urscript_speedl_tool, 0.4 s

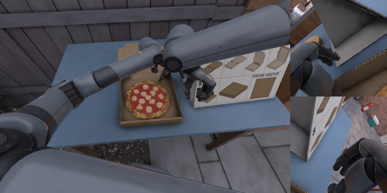R 185 398 269, -6 95 -29, 100 7 1, 26, tips 17 25 124, 25 68 125, 6 68 125, -13 40 66. L 139 504 460, 10 99 2, -98 11 -18, 96, tips 17 13 122, 29 -106 124, 6 -107 125, -13 -40 66. Base. Head 12 56. Camera 1344, 0 83 56, 100 0 0

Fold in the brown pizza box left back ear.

speedl(in_tool([0.000, 0.000, 0.000, 0.00, 0.00, 0.00]), a=5) # right
rq_move(185) # right
set_thumb([0.000, 0.000, 0.000]) # right
set_index([0.000, 0.000, 0.000]) # right
set_middle([0.000, 0.000, 0.000]) # right
set_ring([0.000, 0.000, 0.000]) # right
speedl(in_tool([-0.011, 0.008, -0.089, 0.10, 0.00, 0.00]), a=5) # left
rq_move(0) # left
set_thumb([0.000, 0.000, 0.000]) # left
set_index([0.000, 0.000, 0.000]) # left
set_middle([0.000, 0.000, 0.000]) # left
set_ring([0.000, 0.000, 0.000]) # left
set_base([0.000, 0.000, 0.000])
set_head([0.00, 0.00])
